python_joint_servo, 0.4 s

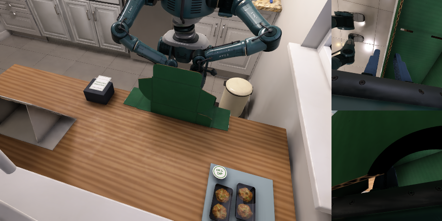R joints 65 11 -108 92 -151 83 -64, 465 -28 830, 57 -17 -81, 31 95 1, 3. L joints 79 40 -110 115 69 -70 -12, 363 142 870, 1 0 -100, 100 -3 1, 30. Torso joints 469. Base. Camera 1184 208 1621, -64 -17 -75, -29 96 3
right.servo_j([1.142, 0.194, -1.889, 1.602, -2.643, 1.448, -1.117])
right.gripper.move(0.003)
left.servo_j([1.377, 0.694, -1.918, 1.999, 1.210, -1.216, -0.207])
left.gripper.move(0.030)
torso.move(0.469)
base.move(0.000, 0.000, 0.000)

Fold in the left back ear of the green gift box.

right.servo_j([1.132, 0.193, -1.907, 1.590, -2.680, 1.434, -1.094])
right.gripper.move(0.005)
left.servo_j([1.454, 0.778, -1.873, 2.089, 1.287, -1.274, -0.173])
left.gripper.move(0.070)
